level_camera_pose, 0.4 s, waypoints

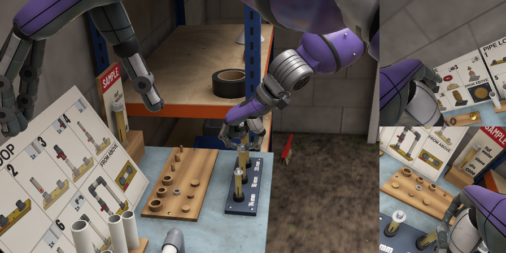R 86 507 859, 0 100 0, -94 0 34, 6, tips 18 31 106, 19 61 109, 7 43 68, -10 40 60. L -103 148 345, 0 100 0, 100 0 8, 96, tips 15 12 123, 21 -106 124, 4 -106 125, -13 -107 122. Base. Camera 597, -3 45 89, 100 7 0
R521627465500600500406500534006t500500500i500500500m500500500r500500500 L474537336500600500600500508096t500500500i500500500m500500500r500500500 B500500500

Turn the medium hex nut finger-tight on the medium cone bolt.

R521627465500600500416500555000t501509496i502488494m500500497r500501497
